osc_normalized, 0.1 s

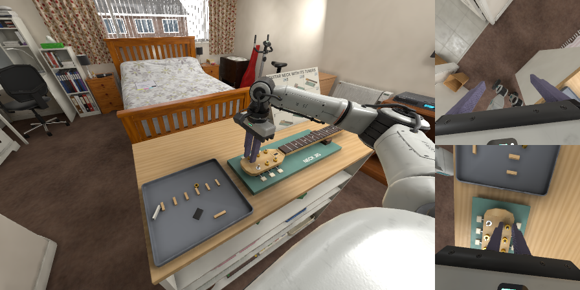R 440 -388 65, 0 0 -100, 100 -6 0, 25. L 439 322 202, 0 0 -100, 74 -68 0, 128. Base. Camera 142 -46 467, 66 -42 -62, -54 -84 0

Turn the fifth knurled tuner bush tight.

[0.000, 0.000, 0.000, 0.000, -0.001, 0.344, 0.62, 0.000, 0.000, 0.000, 0.000, 0.000, 0.000, -1.00, 0.000, 0.000, 0.000]
